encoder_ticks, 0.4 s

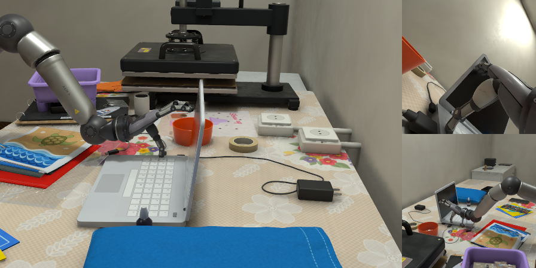R joints 119 22 -34 85 11 60 12, 559 -581 74, 61 -61 -50, 38 -33 86, 81, tips 12 -29 90, 18 110 90, 3 111 91, -10 111 88. Torso joints 577. Camera 5 -1340 430, 59 72 -35, 78 -63 2
3403,2303,1657,3014,2175,2734,2181,81,12,-29,90,18,110,90,3,111,91,-10,111,88,577

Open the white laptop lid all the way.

3372,2315,1671,2989,2182,2737,2180,81,16,-34,87,18,110,90,3,111,91,-10,111,88,576
